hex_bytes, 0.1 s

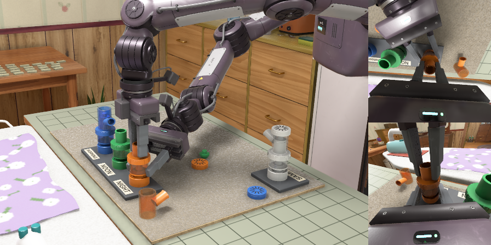R -91 459 951, -49 29 -82, -86 1 51, 41. L -94 410 946, 0 100 -1, 52 -1 -85, 25. Base. Camera 1371, 0 35 94, 100 -1 0

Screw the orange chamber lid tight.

800800800800800800AE87F880280D80A808862D2E800800800
